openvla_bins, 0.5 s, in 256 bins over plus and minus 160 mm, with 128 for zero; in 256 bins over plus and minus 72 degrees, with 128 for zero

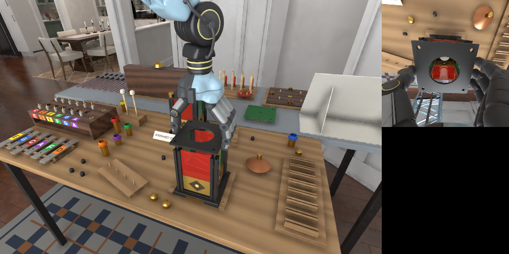R 31 15 583, 6 85 53, 92 16 -35, 131, tips 0 -80 176, 30 74 178, 0 74 178, -30 74 178. Base. Camera 541, -4 -85 -53

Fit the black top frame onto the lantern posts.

131 129 134 128 128 128 194 128 130 128 128 128 128 128 128 128 128 127 128 128 128 128
